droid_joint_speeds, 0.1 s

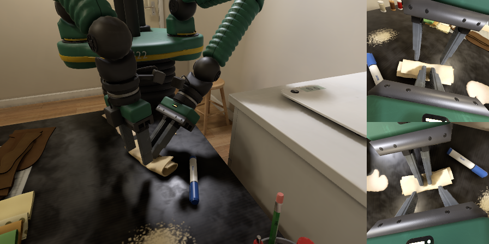R joints 3 57 28 81 -26 49 -88, 552 -43 41, -3 6 -100, 87 50 0, 62. L joints 35 71 46 112 -59 -8 -23, 533 -10 22, 35 -68 -65, -89 -46 -1, 13. Torso joints 588. Base. Camera 970 -34 362, -83 21 -51, 25 97 -1

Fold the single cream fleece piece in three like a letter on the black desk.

[-0.12, 0.01, -0.07, -0.05, -0.05, 0.04, 0.10, 0.80, 0.01, 0.00, 0.00, 0.00, 0.00, 0.00, 0.00, 0.88, 0.000, 0.000, 0.000, 0.00]
